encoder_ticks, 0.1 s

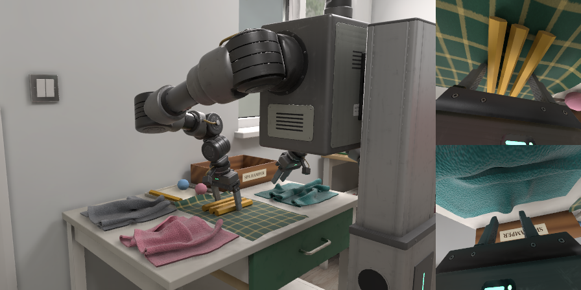R joints 10 35 -3 118 -83 -60 101, 490 -352 44, 57 0 -82, -1 100 0, 45. L joints 73 5 -100 89 -62 -15 80, 458 -39 18, 1 -27 -96, 100 3 0, 91. Torso joints 756. Base. Camera -420 796 410, 74 -66 -15, -67 -74 0
2157,2444,2011,3386,1109,1363,3197,45,2878,2110,912,3058,1346,1879,2961,91,756,0,0,2048

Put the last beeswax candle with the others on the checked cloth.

2157,2444,2011,3386,1109,1363,3197,45,2877,2110,912,3060,1345,1878,2962,88,756,0,0,2048
